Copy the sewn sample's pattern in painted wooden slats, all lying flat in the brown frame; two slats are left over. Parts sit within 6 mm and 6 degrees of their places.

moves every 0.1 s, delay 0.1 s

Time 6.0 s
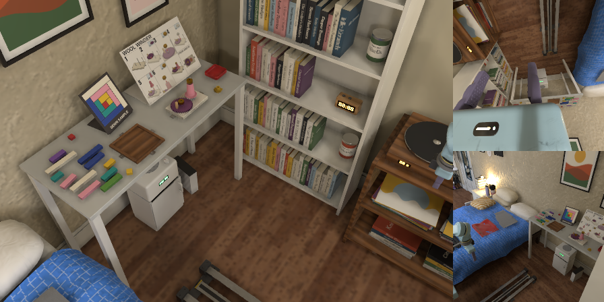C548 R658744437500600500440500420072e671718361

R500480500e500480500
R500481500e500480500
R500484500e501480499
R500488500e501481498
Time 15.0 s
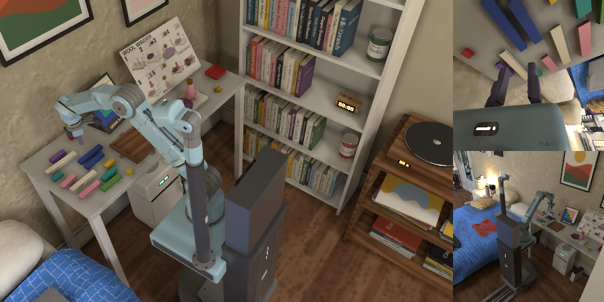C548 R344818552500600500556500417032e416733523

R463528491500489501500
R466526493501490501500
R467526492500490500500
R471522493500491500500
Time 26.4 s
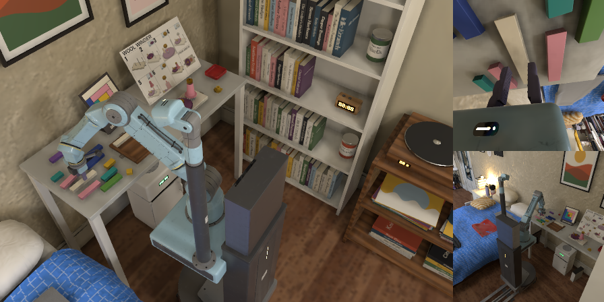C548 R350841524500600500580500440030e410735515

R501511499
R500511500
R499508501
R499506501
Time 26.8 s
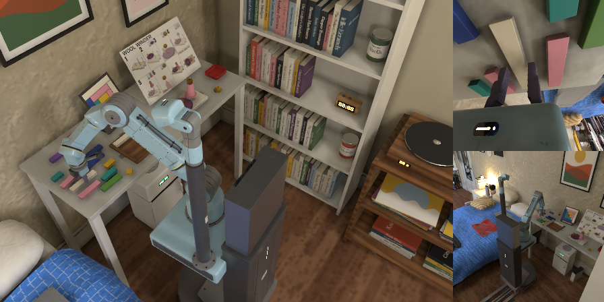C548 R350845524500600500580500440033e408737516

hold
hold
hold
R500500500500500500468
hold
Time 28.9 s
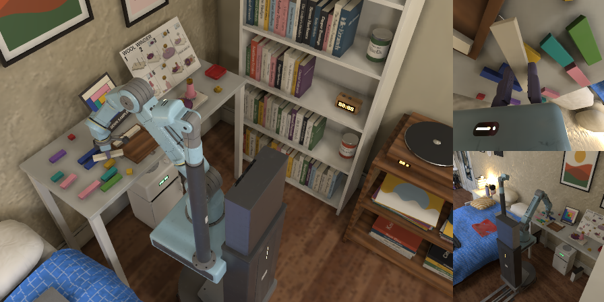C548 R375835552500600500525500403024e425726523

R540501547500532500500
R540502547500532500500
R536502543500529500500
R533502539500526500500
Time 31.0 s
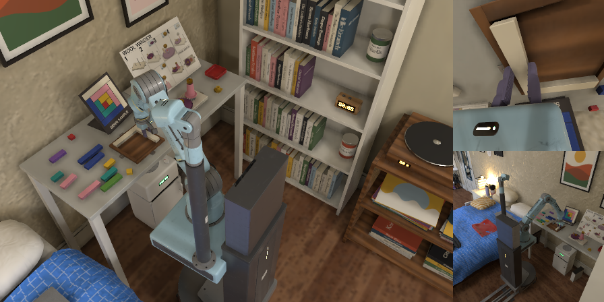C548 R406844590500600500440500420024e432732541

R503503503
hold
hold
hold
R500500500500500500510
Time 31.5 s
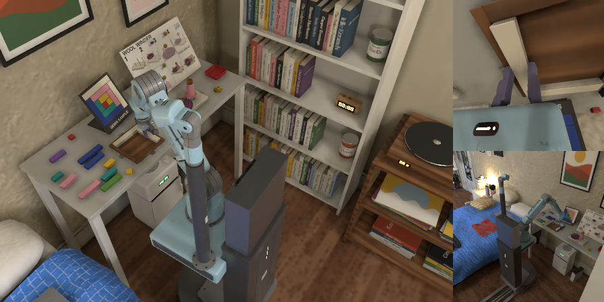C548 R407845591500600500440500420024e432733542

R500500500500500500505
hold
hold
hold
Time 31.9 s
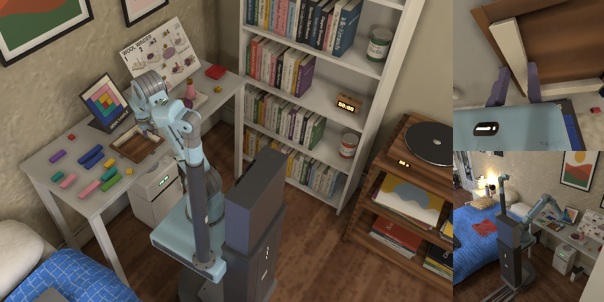C548 R407845591500600500440500420029e432733542

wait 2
R499500499
R499496499
R500488499
R495481497500495500500
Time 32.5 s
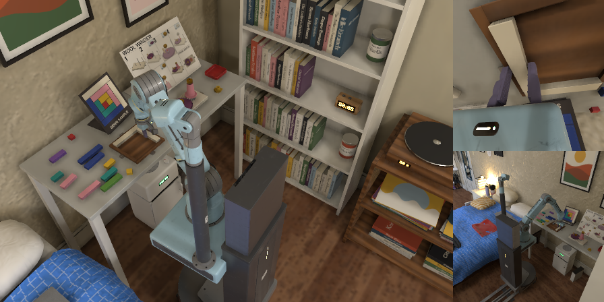C548 R407844590500600500440500420030e432732542

R485478493500488500500
R474482488500480500500
R467490484500475500500
R461497481500470500500
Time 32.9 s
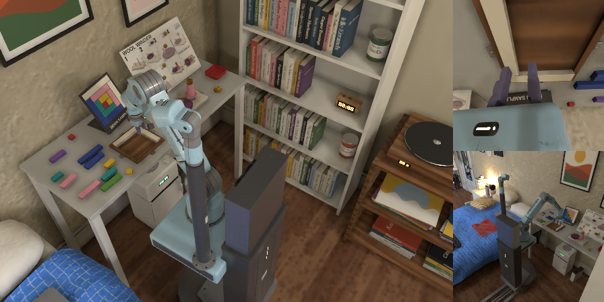C548 R399836587500600500459500409030e433729537

R457499479500466500500
R455499477500464500500
R452499476500463500500
R451500476500463500500
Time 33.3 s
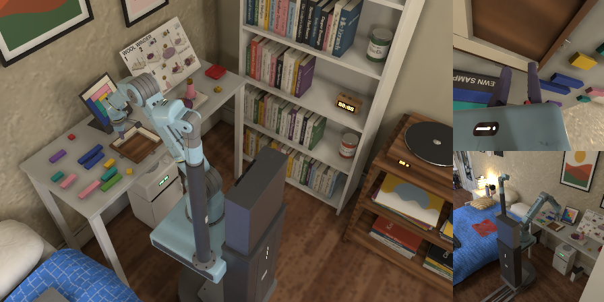C548 R380835577500600500510500401030e427731535

R453502477500463500500
R455502478500465501500
R459502480500468501500
R465506483500473500500
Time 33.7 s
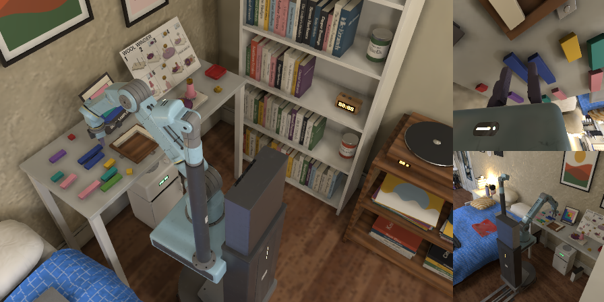C548 R358835567500600500565500424030e417739535

R471511486500478500500
R481513490500485501500
R491510496500493501500
R498505499
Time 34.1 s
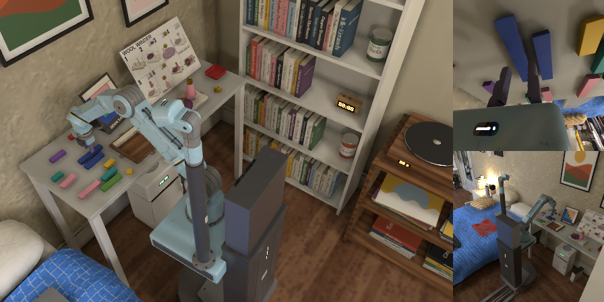C548 R349840562500600500581500441030e412744535

hold
hold
hold
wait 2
R500505501500500500503
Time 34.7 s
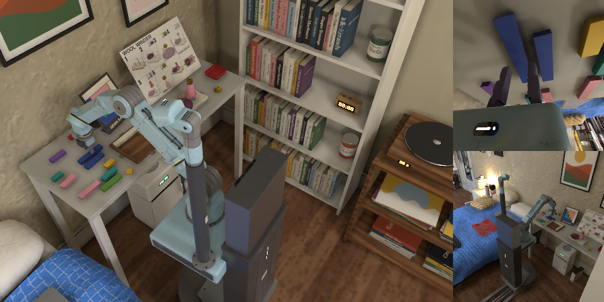C548 R349841562500600500581500441030e412745535

R500509501500500499500
R500512501
R500512500
R499509500
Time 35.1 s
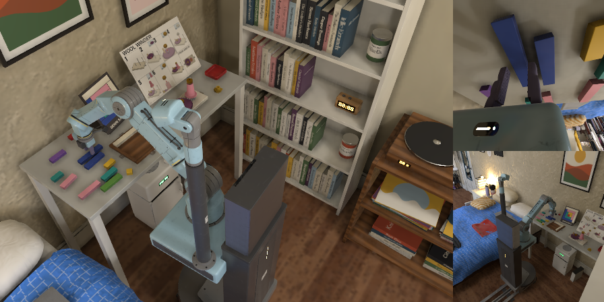C548 R349844563501600500581499441033e411747536

R499505501
R499502501
R500501500
hold
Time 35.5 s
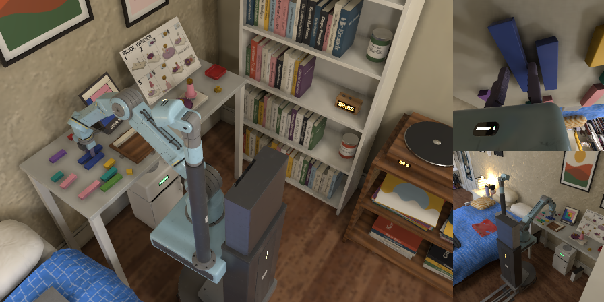C548 R349846563501600500581499441033e410748537

hold
R500500500500500500468
hold
hold
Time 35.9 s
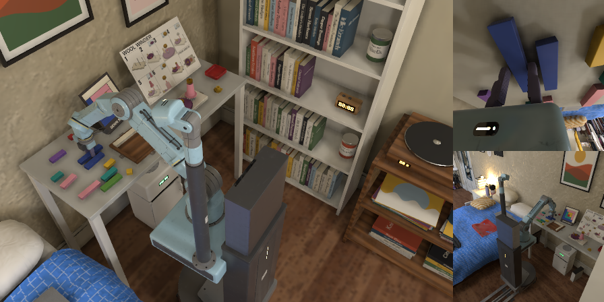C548 R349846563501600500581499441028e410748537

hold
hold
hold
R500499500
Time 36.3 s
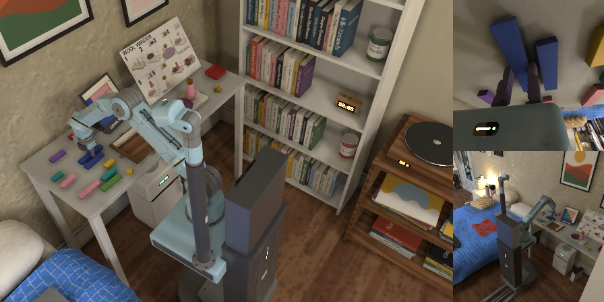C548 R349846563501600500581499441024e410748537

R500493500
R502485500
R513476501
R526473503
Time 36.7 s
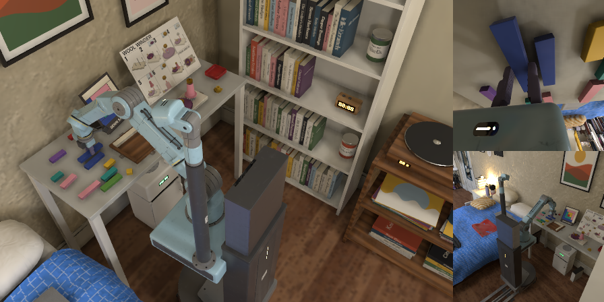C548 R350842563501600500581499441024e411747536

R539480504500501500500
R547491504
R552498505
R557499506500500500500
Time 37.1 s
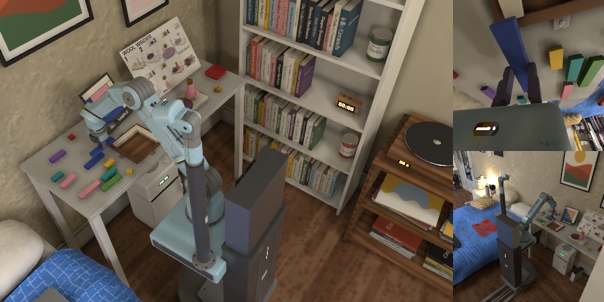C548 R367835564501600500580500440024e422735535

R559499505
R558500504
R555502505
R549503505
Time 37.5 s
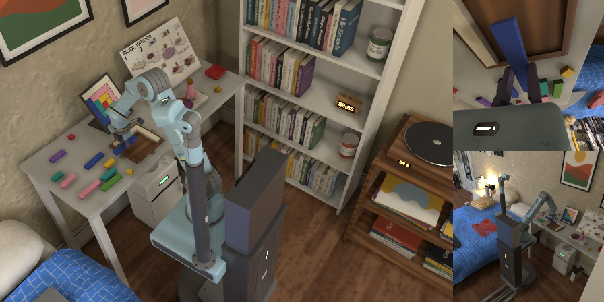C548 R393835566500600501580500440024e437725536

R540506503
R533509502500501500500
R518508502
R506506501
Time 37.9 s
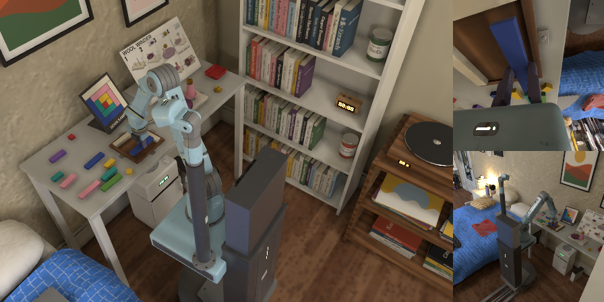C548 R409838568500600500580500440024e446722537

R500504500
hold
hold
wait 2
R499505502500499500500
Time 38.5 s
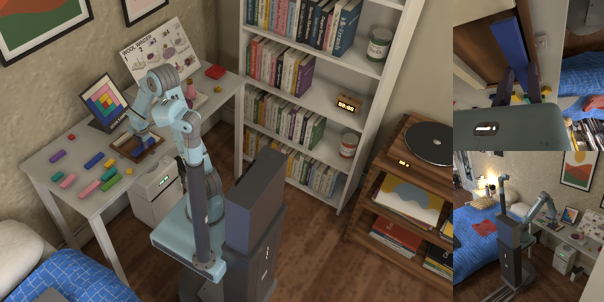C548 R409840568500600500580500440024e446722537

R499509503
R501508503
R502505503
R502505502
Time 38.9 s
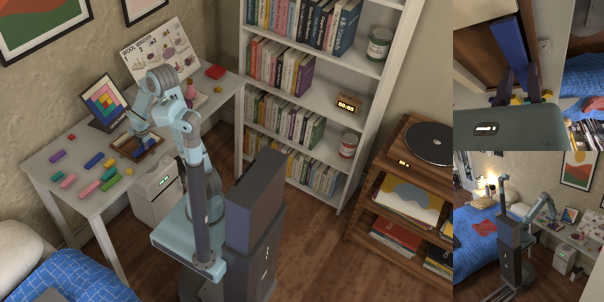C548 R409842569500600500580500440024e445724539

R501507501
R502506498
R502503497
R502501498
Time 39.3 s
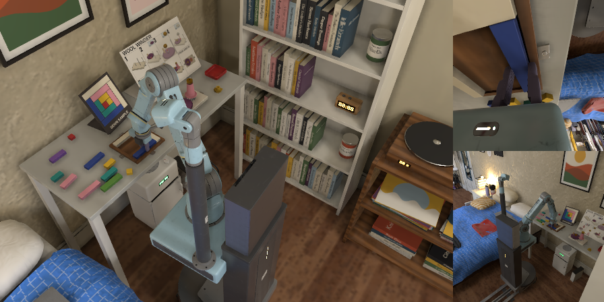C548 R410845569500600500580500440024e444725541

hold
hold
hold
R500500500500500500510
R500500500500500500505
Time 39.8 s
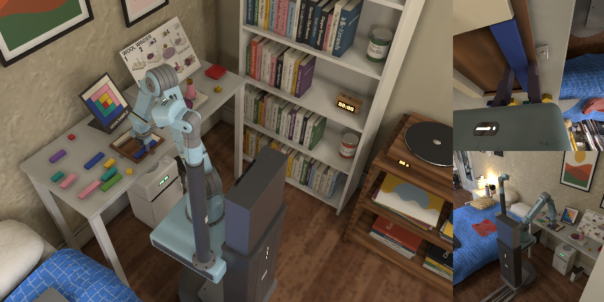C548 R410845568500600500580500440024e444725541

hold
hold
hold
R500500499
R501498499
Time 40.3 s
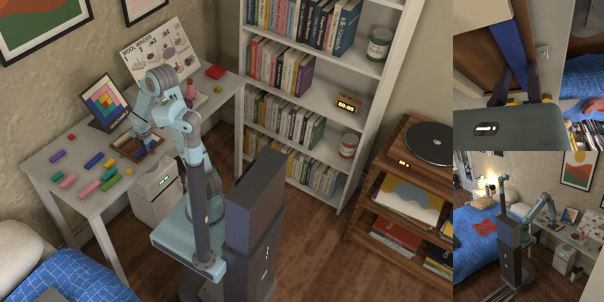C548 R410845568500600500580500440030e444725541

R501492499
R499485499
R489479496500499500500
R477479493
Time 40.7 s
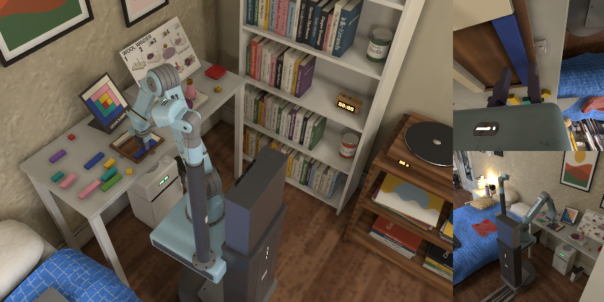C548 R410840568500600500580500440030e446723539

R464485490500499500500
R457494488500499500500
R451498486e471510493
R449499485500499500500e469512493
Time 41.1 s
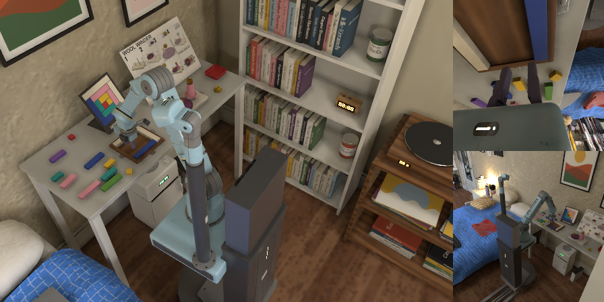C548 R391835563500600501581500442030e438724534

R448500485500498500500e469514494
R448501485
R451502486500499500500
R454504487
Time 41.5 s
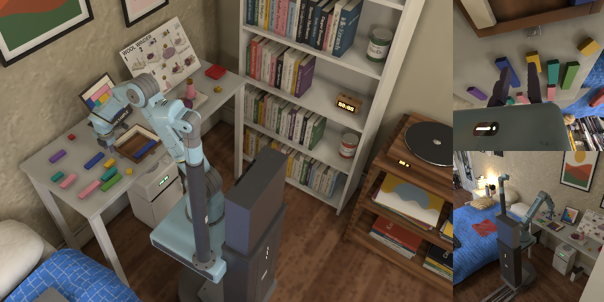C548 R371835557500600500582500443030e428728532

R463509490500499500500
R472513492
R484512495500499501500
R495508498
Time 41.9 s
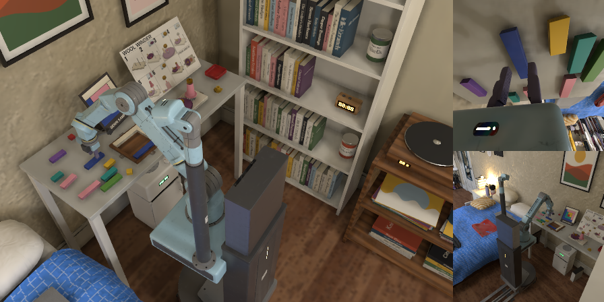C548 R356839553501600500583499444030e416737530

hold
hold
hold
hold
hold
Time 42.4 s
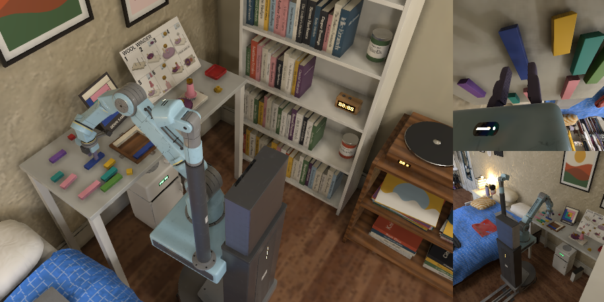C548 R356841553500600500583500445030e415738531

R500505501500500499503
R499509501
R499512500
R500512500
R500509501
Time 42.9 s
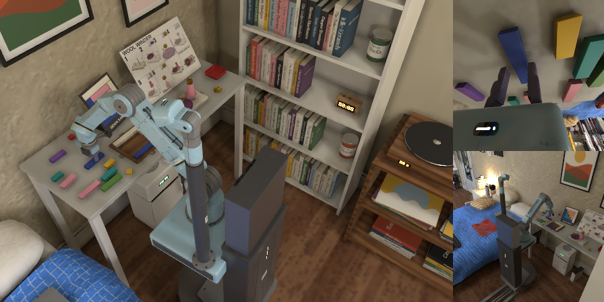C548 R356844553501600500583499445033e413741532

R499506501
hold
hold
hold
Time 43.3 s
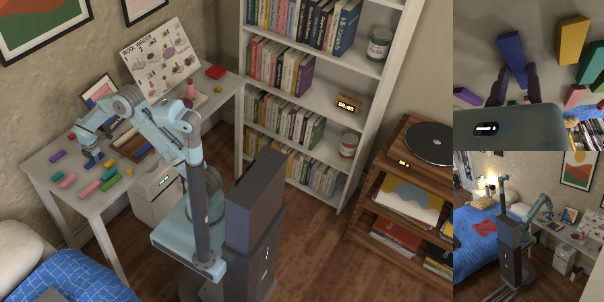C548 R355847553501600500583499445033e412742532

R500500500500500500468
hold
hold
hold
